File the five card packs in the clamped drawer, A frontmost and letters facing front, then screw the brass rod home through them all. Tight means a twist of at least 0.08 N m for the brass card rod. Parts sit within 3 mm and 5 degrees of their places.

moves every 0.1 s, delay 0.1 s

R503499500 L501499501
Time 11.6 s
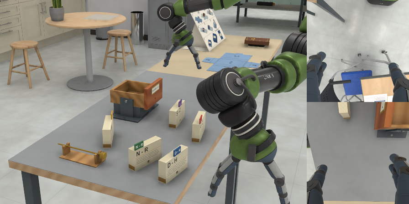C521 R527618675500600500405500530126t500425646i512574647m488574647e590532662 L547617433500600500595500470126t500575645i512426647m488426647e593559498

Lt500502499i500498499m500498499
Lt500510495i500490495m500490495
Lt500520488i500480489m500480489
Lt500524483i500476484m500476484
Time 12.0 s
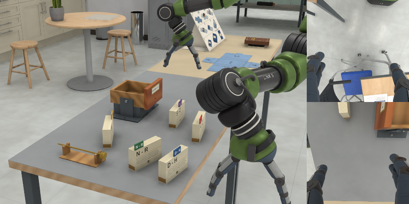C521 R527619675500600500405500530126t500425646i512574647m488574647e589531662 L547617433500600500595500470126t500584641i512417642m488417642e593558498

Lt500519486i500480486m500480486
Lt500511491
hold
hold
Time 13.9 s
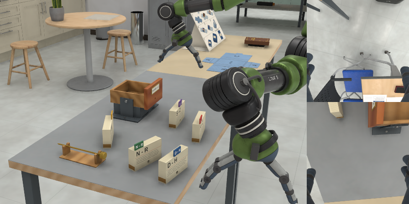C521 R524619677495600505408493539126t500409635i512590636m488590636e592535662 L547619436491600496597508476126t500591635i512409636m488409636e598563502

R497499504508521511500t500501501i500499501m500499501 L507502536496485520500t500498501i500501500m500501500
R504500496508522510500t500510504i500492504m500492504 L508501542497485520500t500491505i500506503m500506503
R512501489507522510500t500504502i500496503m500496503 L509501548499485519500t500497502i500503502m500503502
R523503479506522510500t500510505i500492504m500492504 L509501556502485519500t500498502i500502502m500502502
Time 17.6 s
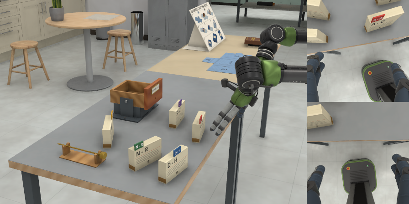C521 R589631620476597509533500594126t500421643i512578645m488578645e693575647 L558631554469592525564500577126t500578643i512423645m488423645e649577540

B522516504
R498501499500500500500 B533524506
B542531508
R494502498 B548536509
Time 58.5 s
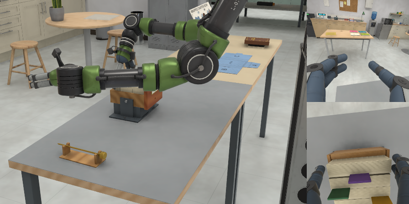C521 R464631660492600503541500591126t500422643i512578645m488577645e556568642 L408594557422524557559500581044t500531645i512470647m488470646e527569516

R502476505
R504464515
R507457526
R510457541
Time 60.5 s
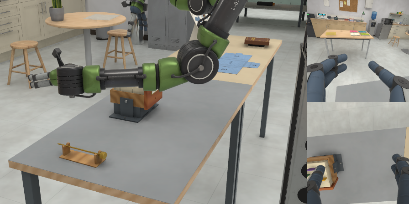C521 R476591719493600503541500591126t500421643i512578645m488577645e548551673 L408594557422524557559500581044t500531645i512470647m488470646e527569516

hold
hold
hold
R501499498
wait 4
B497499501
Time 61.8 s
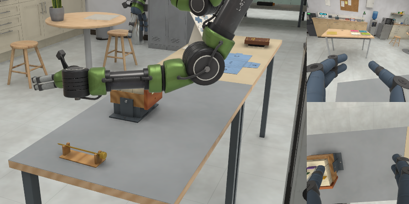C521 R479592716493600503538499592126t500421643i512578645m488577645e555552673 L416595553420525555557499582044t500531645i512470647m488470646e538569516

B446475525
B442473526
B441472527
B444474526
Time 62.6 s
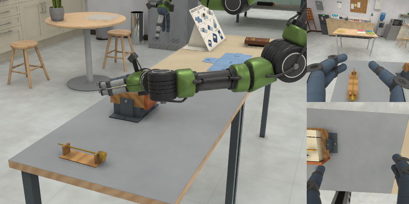C521 R506591710492600502526500597126t500421643i512578645m488577645e583551676 L465594540414524544546500589044t500531645i512470647m488470646e586569518

hold
hold
hold
hold
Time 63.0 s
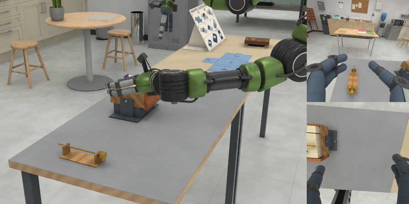C521 R508591709492600502525500597126t500421643i512578645m488577645e587551677 L468594539413524543544500590044t500531645i512470647m488470646e592569518

hold
hold
hold
hold
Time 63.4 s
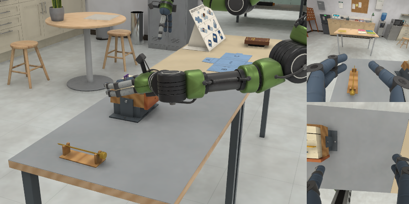C521 R508591709492600502525500597126t500421643i512578645m488577645e587551676 L469594539413524543545500590044t500531645i512470647m488470646e593569519

hold
hold
hold
hold
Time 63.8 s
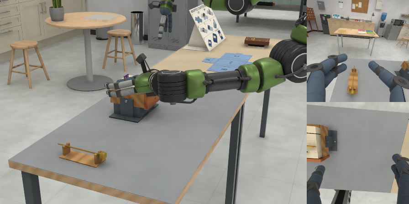C521 R508591709492600502525500597126t500421643i512578645m488577645e587551676 L468594539413524543545500590044t500531645i512470647m488470646e592569518

hold
hold
R501500499 L501500500
R500504499e498503500 L500505500e497504500
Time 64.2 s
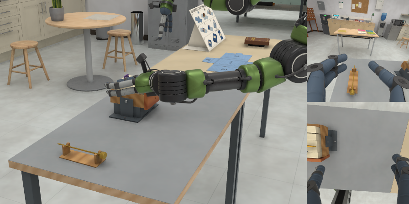C521 R508591709492600502525500597126t500421643i512578645m488577645e587551676 L468594539413524543545500590044t500531645i512470647m488470646e593569519

R500510499e498509500 L500510499e497510500
R501517499e498517501 L501517499e498518500
R501523499e499523500 L501523499e498523500
R502529499e499526500 L502529500e498526500
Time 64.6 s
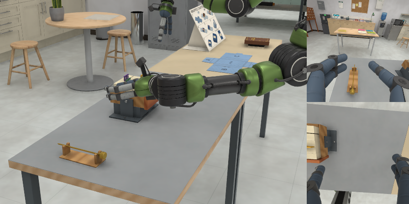C521 R508596709492600502525500597126t500421643i512578645m488577645e587556676 L468599539413524543545500590044t500531645i512470647m488470646e592573518

R502533500e499528500 L502533500e497527500
R501533500e499528500 L501533500e497527500
R501531500e499528500 L501532499e497528499
R501529499e498528500 L501529499e497528499
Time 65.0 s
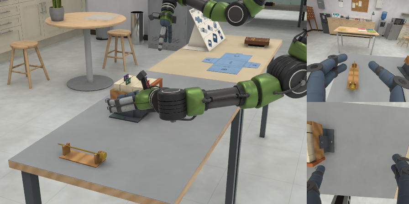C521 R508607709492600502525500597126t500421643i512578645m488577645e587565676 L468609539413524543545500590044t500531645i512470647m488470646e592582518

R501528499e499528500 L501529499e498528500
R501527499e498527500 L501527499e498528500
R501527499e498527500 L501528499e498528500
R501527499e498527501 L501526500e498528500
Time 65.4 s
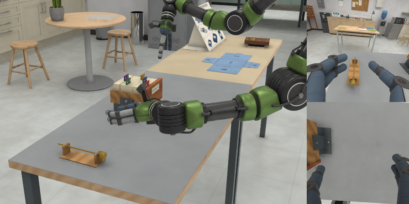C521 R508616709492600502525500597126t500421643i512578645m488577645e587574676 L468618539413524543544500590044t500531645i512470647m488470646e592591518

R501528499e498527500 L501528500e498528500
R501528500e499527500 L501528500e498528500
R501527500e498527501 L501528499e498528500
R501527500e498528501 L501527499e498528500
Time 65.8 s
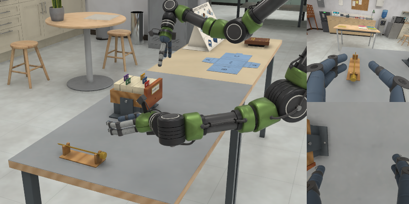C521 R508624709492600502525500597126t500421643i512578645m488577645e587581676 L468626539413524543544500590044t500531645i512470647m488470646e592598518

R501528499e499528500 L501528499e498528500
R501528499e499528500 L501528499e498528500
R501529499e499528500 L501529500e498528500
R501528499e499528500 L501528500e498528500
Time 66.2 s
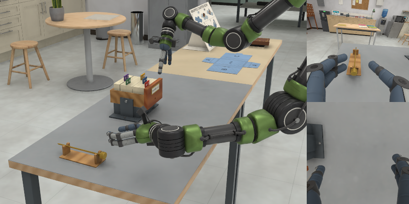C521 R508633709492600502525500597126t500421643i512578645m488577645e587590676 L468635539413524543545500590044t500531645i512470647m488470646e592607518

R501527499e499528500 L501528500e498528500
R501527500e499528500 L501528500e498528500
R501526500e498527501 L501526499e498528500
R501523500e498527501 L501523499e499528500
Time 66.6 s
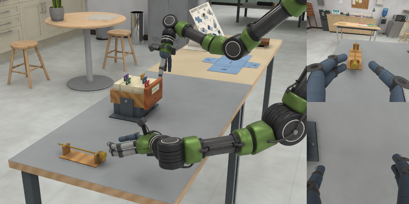C521 R508643709492600502525500597126t500422643i512578645m488577645e587601676 L468646539413524543545500590044t500531645i512470647m488470646e592619518

R501517499e498522501 L501517499e499524500
R501510499
hold
hold
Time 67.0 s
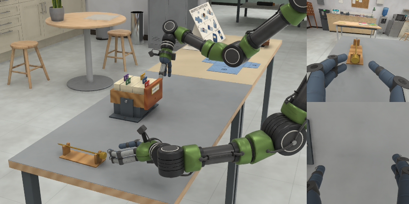C521 R508647709492600502525500597126t500421643i512578645m488577645e587607676 L468650539413524543545500590044t500531645i512470647m488470646e592624518

hold
L496507502
L489513504t500493498i500505499m500505499
L481518507500499500500t500497500i500503500m500503500
L477519509t500493499i500506499m500505499
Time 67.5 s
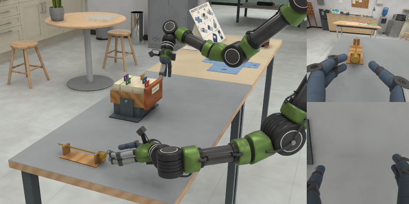C521 R508647709492600502525500597126t500421643i512578645m488577645e587607676 L467651539413524543545500590043t500530645i512471646m488470646e591624518

L477515510t500486496i500512497m500512497
L480509509t500498500i500502500m500502500
L486503506t500492498i500507499m500507499
L492500504t500501503i500502502m500502502
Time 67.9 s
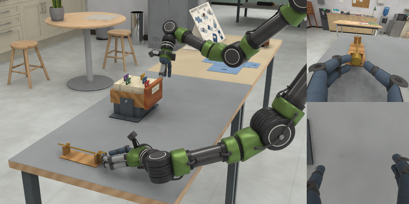C521 R508647709492600502525500597126t500421643i512578645m488577645e587607676 L459657542413524543544500590022t500519643i512480645m488479644e582619518

Li500502501m500507501
L499499501t500500502i500502501m500502501
L500500500t500497501i500499501m500504501
Lt500496498i500503499m500502499
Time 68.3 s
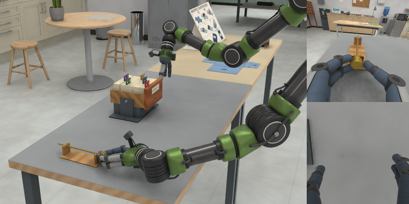C521 R508647709492600502525500597126t500421643i512578645m488577645e587607676 L457657543413524542544500590021t500520645i512481646m488483646e580617518

Lt500487495i500510497m500509497
Lt500481491i500516494m500514494
L501499500i500516494
L501498500t500482491i500518493m500514494
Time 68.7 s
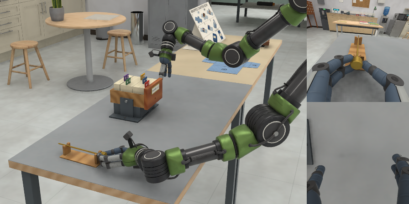C521 R508647709492600502525500597126t500421643i512578645m488577645e587607676 L457657543413524542544500590014t500515644i512482646m488486645e579617518

L501490500
L502481500t500483492
L506472503
L513468507
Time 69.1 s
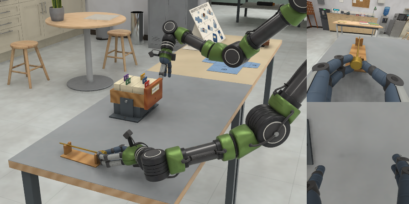C521 R508647709492600502525500597126t500421643i512578645m488577645e587607676 L457654543413525542544500590013t500514643i512482646m488486645e581618519

L527474517500500501500t500488495i500515495m500511496
L541484526t500485494i500517494m500512495
L552493534t500483493i500519493m500514495
L558497538500499501500t500481491i500520492m500516494
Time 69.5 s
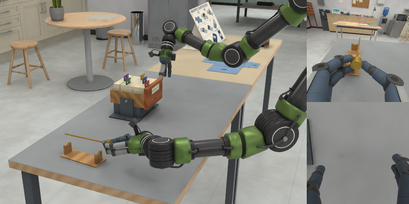C521 R508647709492600502525500597126t500421643i512578645m488577645e587607676 L465647549413525542544500590013t500514643i512482646m488486645e594626523

L561499539
L562499540
L562499540
L561499540
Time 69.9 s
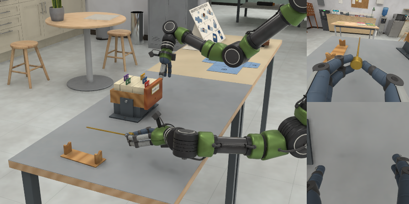C521 R508647709492600502525500597126t500421643i512578645m488577645e587607676 L483647561412525541542501591013t500514643i512482646m488487645e614632527

L562499540501500500500
L562499540
L562500539501499500500
L561500539
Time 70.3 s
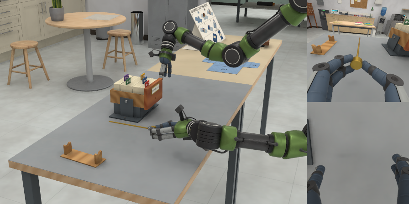C521 R508647709492600502525500597126t500421643i512578645m488577645e587607676 L502647574412525541542500591013t500514643i512482646m488487645e633634528

L561500539
L561499540500500501500
L560499542
L557499545
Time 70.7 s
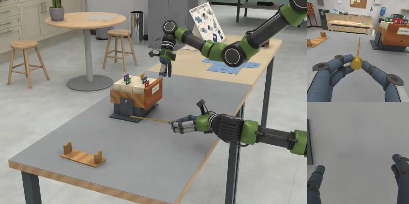C521 R508647709492600502525500597126t500421643i512578645m488577645e587607676 L519647585412525540541500591013t500514643i512482646m488487645e645634525

L552500550500500500500
L545500555
L537499557
L530498556
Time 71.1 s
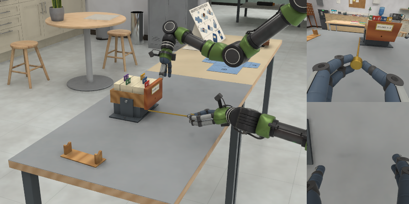C521 R508647709492600502525500597126t500421643i512578645m488577645e587607676 L537647603411525539540501591012t500514643i512482646m488487645e650632515

L524498551
L521498544
L517499536t500484493i500519492m500513494
L513499528t500489496i500515494m500509496
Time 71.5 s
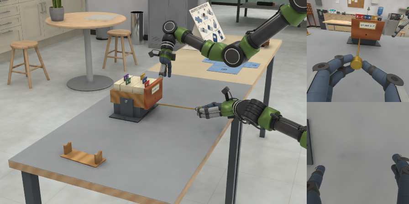C521 R508647709492600502525500597126t500421643i512578645m488577645e587607676 L543647617411525539540501591012t500514643i512482646m488487645e644633516

L509499517
Lt500488496
L503499503
hold
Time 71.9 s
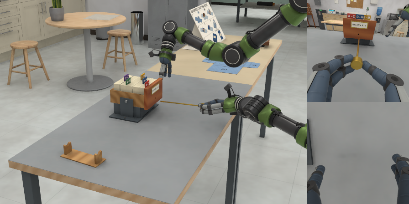C521 R508647709492600502525500597126t500421643i512578645m488577645e587607676 L547647625411525539541500591013t500515644i512483646m488487645e641633517

hold
hold
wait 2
L500499498
L500499497
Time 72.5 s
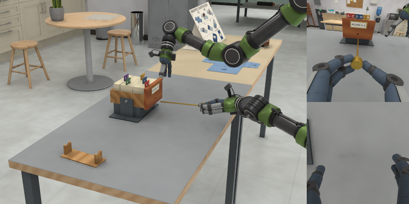C521 R508647709492600502525500597126t500421643i512578645m488577645e587607676 L547647625412525540541500591013t500515644i512483646m488487645e641633518

Lt500488496i500514495m500508497
hold
hold
hold
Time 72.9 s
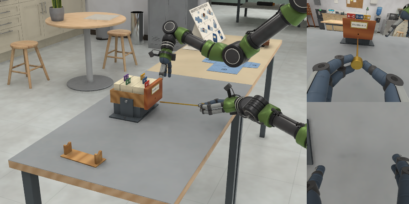C521 R508647709492600502525500597126t500421643i512578645m488577645e587607676 L546647625412525540541500591013t500515645i512483646m488487645e641633517

L500500499501500502500t500489496i500513495m500507498
L499500500502500504500
L499501500503500505500i500512495
L498500500503500505500t500490496
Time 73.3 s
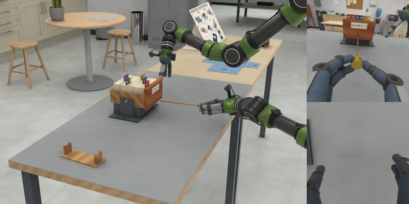C521 R508647709492600502525500597126t500421643i512578645m488577645e587607676 L546647625411522540541500591014t500516645i512483646m488487645e641633517

L496500500502500504500
L494499501m500506497
L493499502
L493499503
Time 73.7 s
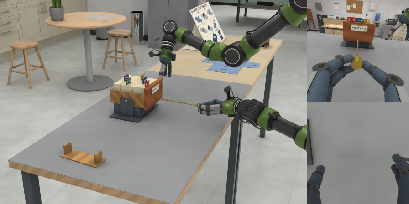C521 R508647709492600502525500597126t500421643i512578645m488577645e587607676 L545647625410518540541500591014t500516645i512483646m488487645e641634518

L493499503
L493499503
L492499503t500489496i500513495m500508498
L492499503
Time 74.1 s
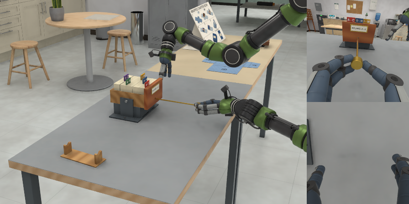C521 R508647709492600502525500597126t500421643i512578645m488577645e587607676 L542647626410518540541500591014t500515645i512483646m488487645e639634520

L494499502
hold
hold
hold
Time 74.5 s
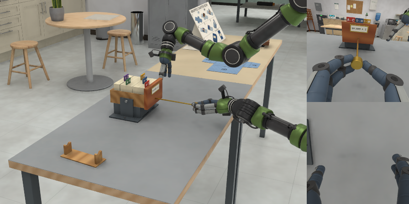C521 R508647709492600502525500597126t500421643i512578645m488577645e587607676 L540647627410518540541500591014t500516645i512483646m488487645e638634522

Lt500490496i500512495m500506497
hold
L500499500
L495499502
L489499505
L482499508t500489496i500513495m500508498
L477499510500499500500
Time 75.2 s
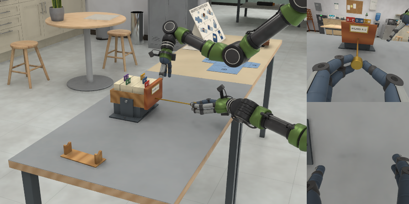C521 R508647709492600502525500597126t500421643i512578645m488577645e587607676 L538647628410518540541500591014t500515644i512483646m488487645e637634523

L473499512
L471499512
L470499513500500500500
L469499513
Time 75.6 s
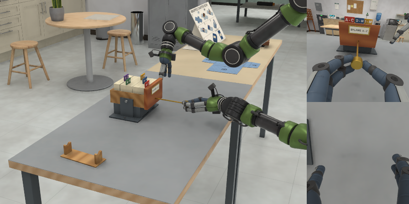C521 R508647709492600502525500597126t500421643i512578645m488577645e587607676 L530647632410518540540500592013t500515645i512483646m488487646e632634529

L469498513
L470498513
L470498513t500487495i500514494m500509496
L470499513t500486494i500516494m500510496
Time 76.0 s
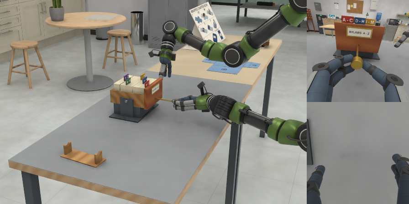C521 R508647709492600502525500597126t500421643i512578645m488577645e587607676 L520647636410518540540500591013t500515645i512483646m488487646e625634536

L471499513t500485493m500511495
L472499512i500516493
L476498510i500517493
L479498509t500487495i500515494m500509496
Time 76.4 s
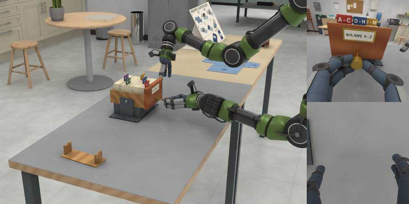C521 R508647709492600502525500597126t500421643i512578645m488577645e587607676 L510647641410518540540500591013t500515644i512483646m488488645e617632543

L484498506t500489496i500513495m500507497
L488499504i500514495
L493499502
Lm500508497
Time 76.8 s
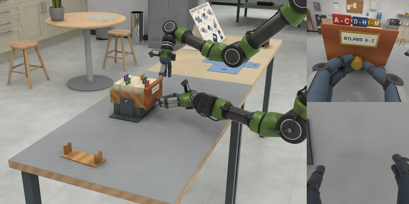C521 R508647709492600502525500597126t500421643i512578645m488577645e587607676 L505647643410518540540500591013t500516644i512483646m488487645e612630547

Li500511496
Lt500487495i500512496
hold
Lt500485494i500514495m500510496
Lt500488495i500511496m500508497
Lt500496499i500504499m500503499
L501499499501500500500t500501500i500499500m500499500
L502499500506500502500t500502500i500498500m500498500
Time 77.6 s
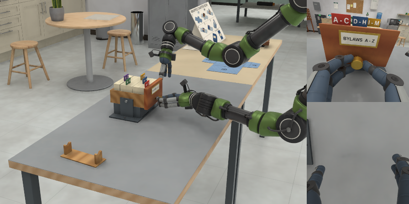C521 R508647709492600502525500597126t500421643i512578645m488577645e587607676 L504647643410518540540500591014t500516644i512483646m488487645e612630547

L502499500512500504500t500501500m500497501
L502500500516499506500t500497499i500503499m500501500
L502500499518499507500t500494498i500506499m500504499
L501500498516498507500t500493498i500507499m500506499
